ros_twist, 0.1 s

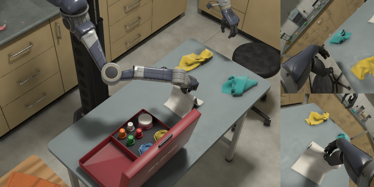R 538 69 893, 0 0 -100, -4 100 0, 0, tips 17 43 122, 24 57 125, 6 56 124, -10 43 56, -22 42 51. L 482 501 982, 0 0 -100, -98 18 0, 39, tips 15 -20 124, 23 -74 125, 6 -74 125, -10 -40 66, -21 -39 60. Base. Camera 1255 -1076 2353, -45 50 -74, 74 67 0

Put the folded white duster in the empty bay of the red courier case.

right_twist: {linear: {x: -0.011, y: -0.018, z: 0.179}, angular: {x: 0.00, y: 0.00, z: 0.00}}
right_gripper: {position: 0.000}
right_thumb: {thumb_x: 0.000, thumb_y: 0.000, thumb_z: 0.000}
right_index: {index_x: 0.000, index_y: 0.000, index_z: 0.000}
right_middle: {middle_x: 0.000, middle_y: 0.000, middle_z: 0.000}
right_ring: {ring_x: 0.000, ring_y: 0.000, ring_z: 0.000}
right_little: {little_x: 0.000, little_y: 0.000, little_z: 0.000}
left_twist: {linear: {x: 0.000, y: 0.000, z: 0.000}, angular: {x: 0.00, y: 0.00, z: 0.00}}
left_gripper: {position: 0.040}
left_thumb: {thumb_x: 0.000, thumb_y: 0.000, thumb_z: 0.000}
left_index: {index_x: 0.000, index_y: 0.000, index_z: 0.000}
left_middle: {middle_x: 0.000, middle_y: 0.000, middle_z: 0.000}
left_ring: {ring_x: 0.000, ring_y: 0.000, ring_z: 0.000}
left_little: {little_x: 0.000, little_y: 0.000, little_z: 0.000}
cmd_vel: {linear: {x: 0.000, y: 0.000}, angular: {z: 0.00}}
